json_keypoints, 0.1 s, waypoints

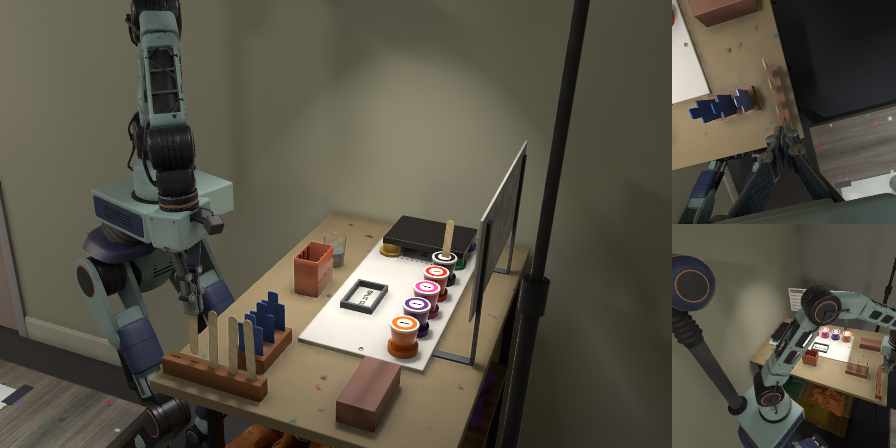R 490 -289 160, 6 2 -100, 29 -96 0, 1. Base. Camera 1317 -922 775, -57 71 -41, 77 64 2
{"arm": {"points": [481.9, -290.6, 280.0, 486.6, -278.9, 160.2, 492.6, -298.6, 160.3]}, "base": [0.0, 0.0, 0.000]}

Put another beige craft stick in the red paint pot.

{"arm": {"points": [484.6, -281.1, 325.9, 489.8, -269.2, 206.2, 495.4, -288.4, 206.2]}, "base": [0.2, 0.0, 0.000]}
